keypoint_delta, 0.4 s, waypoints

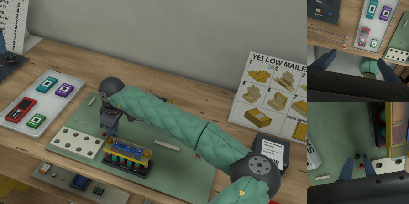R -90 843 712, 0 100 0, -35 0 -94, 28. L -516 577 841, 0 100 0, 95 0 -33, 110. Camera 1689, 5 69 72, 100 -7 0

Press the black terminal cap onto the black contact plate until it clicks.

R499512502501500500501499500 L500500500
